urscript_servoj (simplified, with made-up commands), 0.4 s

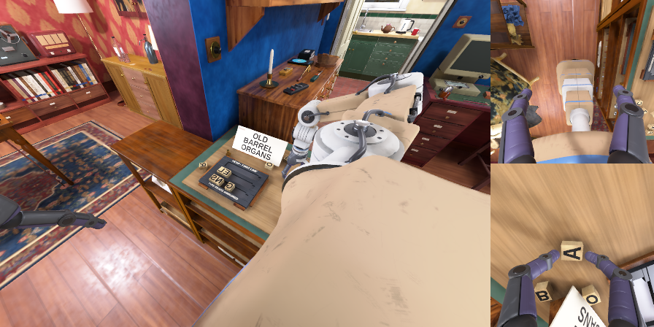R joints 83 107 -112 104 -60 -5 27, 137 -600 44, 0 -1 -100, 53 85 0, 40, tips 0 -28 146, 0 28 146. L joints 132 -5 -103 84 -78 43 -91, 345 30 339, 0 0 -100, 0 -100 0, 126, tips 0 75 146, 0 -74 147. Torso joints 541. Base. Head -58 45. Camera 60 -73 613, 37 -60 -71, -85 -53 0
right: servoj([1.4507, 1.8635, -1.9621, 1.8093, -1.0507, -0.0882, 0.4778])
right: rq_move(174)
right: set_thumb([0.000, -0.028, 0.146])
right: set_index([0.000, 0.028, 0.146])
left: servoj([2.3027, -0.0938, -1.7970, 1.4648, -1.3540, 0.7429, -1.5836])
left: rq_move(0)
left: set_thumb([0.000, 0.075, 0.146])
left: set_index([0.000, -0.074, 0.147])
set_torso([0.541])
set_base([0.000, 0.000, 0.0000])
set_head([-1.0134, 0.7866])

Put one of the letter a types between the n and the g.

right: servoj([1.4404, 1.8457, -2.0026, 1.7907, -0.9982, -0.0888, 0.4743])
right: rq_move(217)
right: set_thumb([0.000, -0.024, 0.146])
right: set_index([0.000, 0.021, 0.146])
set_base([0.000, 0.000, -0.0001])
